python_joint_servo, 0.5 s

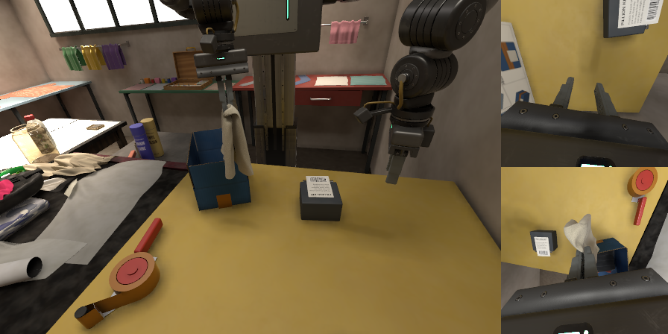R joints 108 7 -107 110 -69 4 -7, 483 -34 1185, 12 5 -99, 35 -94 0, 3. L joints 95 42 -121 100 -63 -1 42, 515 341 1047, -1 0 -100, -97 25 1, 40. Torso joints 945. Base. Camera 998 148 1366, -81 -22 -54, -21 97 -8
right.servo_j([1.890, 0.114, -1.860, 1.919, -1.209, 0.074, -0.125])
right.gripper.move(0.003)
left.servo_j([1.667, 0.740, -2.104, 1.745, -1.097, -0.010, 0.729])
left.gripper.move(0.040)
torso.move(0.945)
base.move(0.000, 0.000, 0.000)

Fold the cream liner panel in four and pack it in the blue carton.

right.servo_j([1.887, 0.111, -1.864, 1.901, -1.207, 0.077, -0.141])
right.gripper.move(0.001)
left.servo_j([1.662, 0.735, -2.105, 1.726, -1.094, -0.002, 0.717])
base.move(-0.126, 0.002, -0.026)
